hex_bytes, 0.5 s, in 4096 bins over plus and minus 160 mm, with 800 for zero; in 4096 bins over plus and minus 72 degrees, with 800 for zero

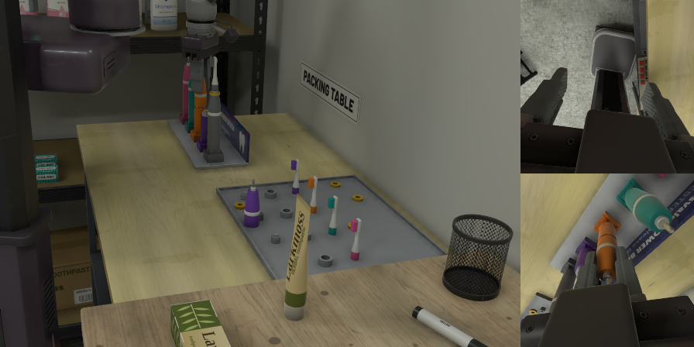R -124 399 1470, 0 100 0, 38 0 92, 23. L -539 223 1412, 0 100 0, 100 0 -5, 94. Base. Camera 549, 2 39 92, 100 -5 0

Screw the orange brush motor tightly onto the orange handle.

8047FB805801803EA1FFF800800800800800800000800800800
